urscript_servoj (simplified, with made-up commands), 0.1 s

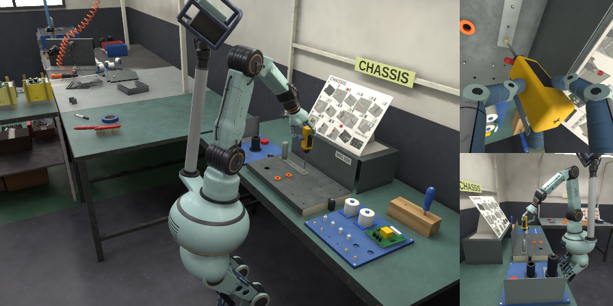R joints -22 -1 122 -38 30 59, 446 107 239, 49 -8 -87, 86 -13 50, 39, tips 0 -24 145, 26 15 145, -25 15 146. Torso joints 251. Base. Camera -599 -1187 961, 40 80 -45, 90 -44 0
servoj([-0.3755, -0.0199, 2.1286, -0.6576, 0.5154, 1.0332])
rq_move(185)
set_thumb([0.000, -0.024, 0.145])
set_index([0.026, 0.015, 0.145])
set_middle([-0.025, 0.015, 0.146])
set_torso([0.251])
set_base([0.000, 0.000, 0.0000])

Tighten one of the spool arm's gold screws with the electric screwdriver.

servoj([-0.3761, -0.0207, 2.1387, -0.6686, 0.5075, 1.0465])
rq_move(212)
set_thumb([0.000, 0.009, 0.125])
set_index([-0.023, -0.009, 0.101])
set_middle([0.024, -0.008, 0.102])
